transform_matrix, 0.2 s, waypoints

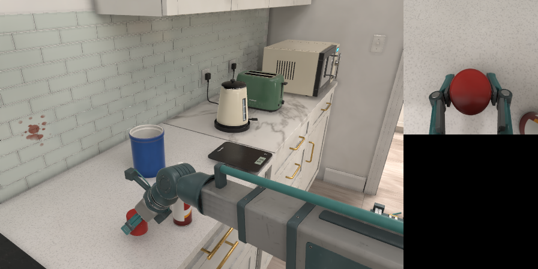R -56 -737 48, 3 -63 -78, -100 -5 0, 51. Base. Camera 376 -254 595, -77 -48 -42, -53 85 0
matrix: 0.042 -0.999 0.033 -0.056 -0.776 -0.053 -0.628 -0.737 0.629 0.000 -0.778 0.048; gripper: 0.051
base: 0.000 0.000 0.000

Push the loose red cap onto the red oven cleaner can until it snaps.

matrix: 0.042 -0.999 0.033 -0.051 -0.776 -0.054 -0.628 -0.730 0.629 0.001 -0.777 0.104; gripper: 0.042
